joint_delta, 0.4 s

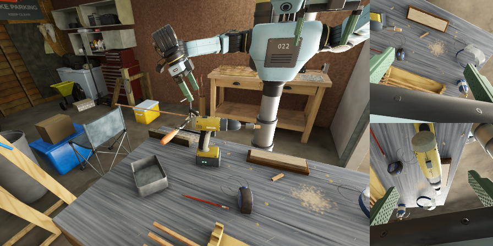R joints 82 56 -66 80 107 -99 -70, 487 -323 339, -5 42 -91, -99 -13 0, 110. L joints 127 19 -98 84 -55 97 -112, 418 56 498, -1 -2 -100, -5 100 -2, 110. Torso joints 566. Camera 1090 -116 568, -80 -33 -50, -35 94 -6

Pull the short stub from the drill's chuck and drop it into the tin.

R455512470514490566474490 L445524475536525394687440
